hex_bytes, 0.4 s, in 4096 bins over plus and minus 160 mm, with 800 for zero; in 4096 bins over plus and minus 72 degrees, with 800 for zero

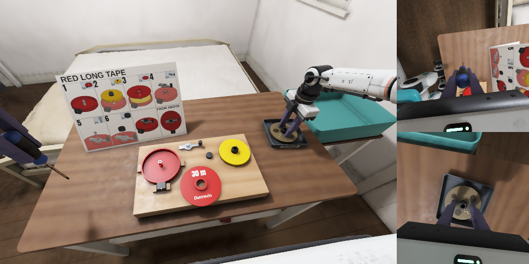R 378 536 464, 0 100 0, 16 0 -99, 44. L -378 303 199, 0 100 0, -19 0 98, 29. Base. Head -8 50. Camera 1348, 0 77 64, 100 0 0

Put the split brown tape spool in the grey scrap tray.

802805765800800800A73800800800800800800D5E800800800800800
